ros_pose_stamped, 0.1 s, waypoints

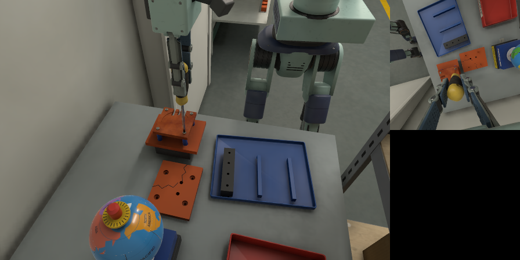R 484 -339 262, 1 -1 -100, 99 -11 1, 32. Base. Camera 902 -241 589, -65 -12 -75, -15 99 -3
pose: {position: {x: 0.4844, y: -0.3386, z: 0.2621}, orientation: {x: 0.744, y: 0.668, z: 0.000, w: 0.006}}
gripper: {position: 0.0316}
base: {forward: 0.0000, left: 0.0000, turn_left: 0.000}

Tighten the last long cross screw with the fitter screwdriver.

pose: {position: {x: 0.4877, y: -0.3385, z: 0.2601}, orientation: {x: 0.917, y: 0.398, z: 0.003, w: 0.005}}
gripper: {position: 0.0230}
base: {forward: -0.0004, left: -0.0001, turn_left: 0.000}
